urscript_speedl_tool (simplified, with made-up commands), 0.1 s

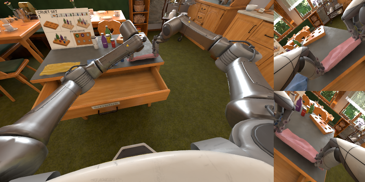R 140 386 677, 0 100 0, -30 0 95, 0, tips 17 40 136, 26 52 135, 9 53 136, -11 51 131. L -42 385 632, 0 100 0, 14 0 -99, 0, tips 17 -41 135, 26 -53 135, 8 -53 136, -11 -52 131. Base. Camera 1252, 0 79 62, 100 0 0

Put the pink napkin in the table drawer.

right: speedl(in_tool([0.009, -0.054, -0.070, 0.00, 0.00, 0.00]), a=5)
right: rq_move(255)
right: set_thumb([0.000, 0.000, 0.000])
right: set_index([0.000, 0.000, 0.000])
right: set_middle([0.000, 0.000, 0.000])
right: set_ring([0.000, 0.000, 0.000])
left: speedl(in_tool([-0.001, 0.050, -0.084, -0.06, 0.07, 0.00]), a=5)
left: rq_move(255)
left: set_thumb([0.000, 0.000, 0.000])
left: set_index([0.000, 0.000, 0.000])
left: set_middle([0.000, 0.000, 0.000])
left: set_ring([0.000, 0.000, 0.000])
set_base([0.000, 0.000, 0.00])
